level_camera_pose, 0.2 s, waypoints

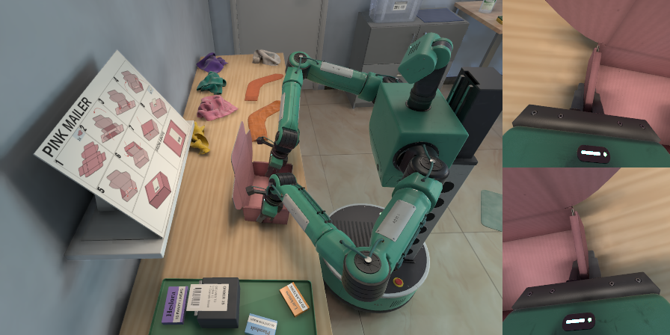R 27 913 902, -36 93 5, 15 0 99, 9. L -12 908 665, -38 92 5, 14 1 99, 10. Base. Camera 1734, -3 70 72, 100 5 0
R507728475464593505515500599009 L497727416462592505514501599010 B500500500

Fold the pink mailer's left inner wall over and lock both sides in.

R507735476463593505514500599008 L497733416462593504513501599009
